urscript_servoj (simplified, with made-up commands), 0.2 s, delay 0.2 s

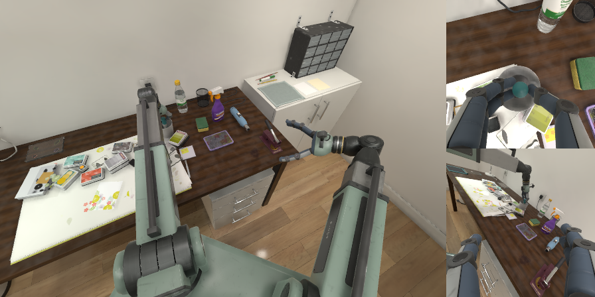R joints 13 93 61 71 -98 -25, 541 -47 280, 9 94 -32, 91 5 41, 126, tips 0 -75 146, 12 74 147, -12 74 147. L joints 37 91 192 5 -67 78, 629 585 125, 38 18 -91, 44 -90 0, 18, tips 0 19 145, 12 -16 146, -12 -17 147. Torso joints 586. Camera 32 26 791, 59 21 -78, 34 -94 0
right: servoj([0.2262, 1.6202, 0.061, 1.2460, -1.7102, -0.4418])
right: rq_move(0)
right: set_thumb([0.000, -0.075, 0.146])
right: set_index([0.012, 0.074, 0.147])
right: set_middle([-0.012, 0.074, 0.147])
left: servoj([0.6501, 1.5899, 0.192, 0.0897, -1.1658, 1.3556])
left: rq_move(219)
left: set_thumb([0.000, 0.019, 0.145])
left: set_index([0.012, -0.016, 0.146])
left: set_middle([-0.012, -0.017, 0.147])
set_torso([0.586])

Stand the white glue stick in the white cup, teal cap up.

left: servoj([0.6504, 1.5494, 0.193, 0.0906, -1.1262, 1.3514])
left: rq_move(249)
left: set_thumb([0.000, 0.013, 0.144])
left: set_index([0.012, -0.014, 0.146])
left: set_middle([-0.012, -0.013, 0.145])
